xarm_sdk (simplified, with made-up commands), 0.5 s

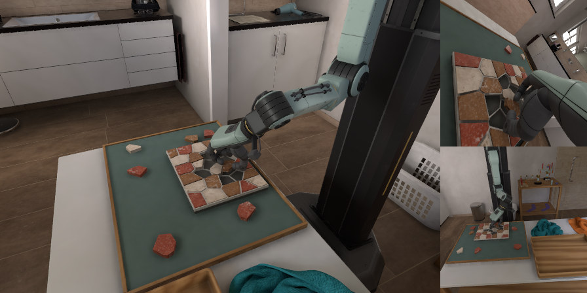R 460 7 44, -15 -16 -98, 67 -74 1, 14, tips 23 32 130, 24 78 131, 8 54 76, -14 52 67. Base. Camera 713 590 554, -30 -77 -57, -93 37 -1
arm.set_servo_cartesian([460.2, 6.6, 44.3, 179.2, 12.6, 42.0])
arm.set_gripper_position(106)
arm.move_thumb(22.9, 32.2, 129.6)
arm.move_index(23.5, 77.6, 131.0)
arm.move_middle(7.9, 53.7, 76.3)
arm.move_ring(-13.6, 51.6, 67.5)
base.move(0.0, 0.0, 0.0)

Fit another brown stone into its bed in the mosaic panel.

arm.set_servo_cartesian([459.7, 6.6, 32.2, 179.2, 12.6, 41.9])
arm.set_gripper_position(0)
arm.move_thumb(21.9, 41.2, 125.6)
arm.move_index(24.7, 67.1, 126.7)
arm.move_middle(7.9, 53.7, 76.2)
arm.move_ring(-13.6, 50.8, 68.0)
base.move(-0.2, 0.0, 0.0)
